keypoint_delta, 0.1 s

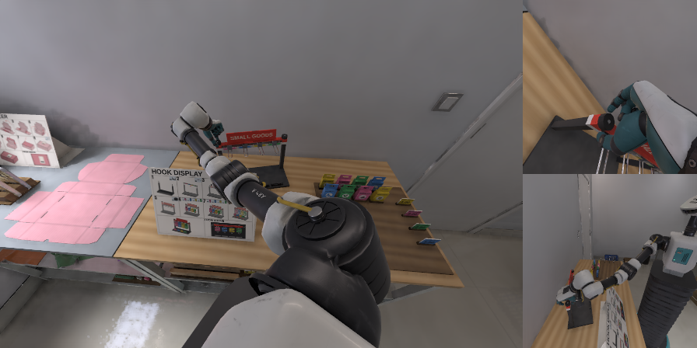R -212 494 688, 26 97 3, -12 0 99, 24, tips 15 20 124, 15 73 125, 6 43 73, -10 41 63, -22 40 57. Base. Head -56 46. Camera 733, 0 72 69, 100 0 0

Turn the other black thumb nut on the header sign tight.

R503500494509499511485499515t500500500i500500500m500500501r500500501l500500501 B500500500 E500500
